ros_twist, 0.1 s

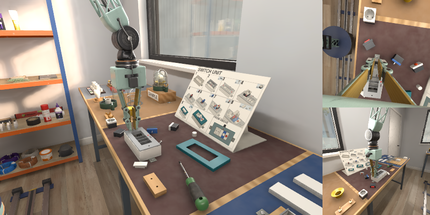R 643 -23 70, 0 -1 -100, 100 -1 0, 13. Base. Camera 412 -710 390, 45 83 -33, 87 -48 -3

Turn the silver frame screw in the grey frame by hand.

twist: {linear: {x: 0.004, y: -0.113, z: -0.001}, angular: {x: 0.00, y: 0.00, z: 0.00}}
gripper: {position: 0.013}
cmd_vel: {linear: {x: 0.000, y: 0.000}, angular: {z: 0.00}}
